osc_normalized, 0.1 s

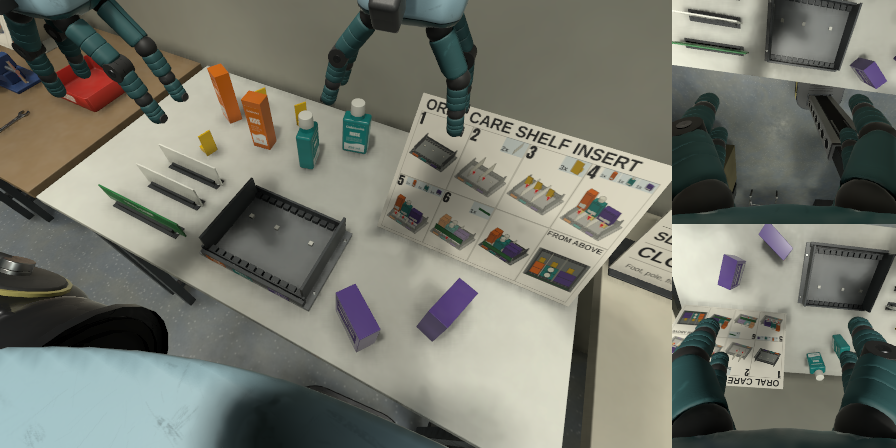R 405 77 1282, 0 0 -100, 0 100 0, 112, tips 19 -66 131, 19 66 131, -19 66 131, -19 -66 131. L 316 362 1277, 1 -1 -100, 3 -100 1, 112, tips 19 66 131, 19 -66 131, -19 -66 131, -19 66 131. Base. Head 22 57. Camera 118 28 1482, 51 20 -84, 37 -93 0

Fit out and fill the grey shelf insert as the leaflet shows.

[0.000, 0.000, 0.000, 0.000, 0.000, 0.000, -1.00, 0.000, 0.000, 0.000, 0.000, 0.000, 0.000, 0.000, 0.000, 0.000, 0.000, 0.000, 0.000, 0.019, 0.095, -0.002, -0.052, -0.030, 0.119, -1.00, 0.000, 0.000, 0.000, 0.000, 0.000, 0.000, 0.000, 0.000, 0.000, 0.000, 0.000, 0.000, 0.000, 0.000, 0.000, 0.000, 0.000]
